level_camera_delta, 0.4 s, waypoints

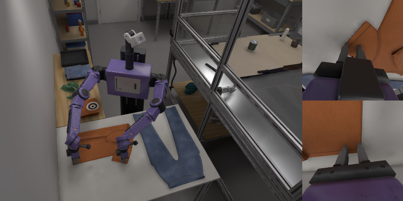R -400 1313 738, -8 100 -3, 40 0 -92, 29. L -88 1314 757, 0 100 0, -32 0 95, 28. Base. Camera 1329, 5 70 71, 100 -7 0

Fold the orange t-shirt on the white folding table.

R499501502500500500490 L500502502500500500490 B500500500
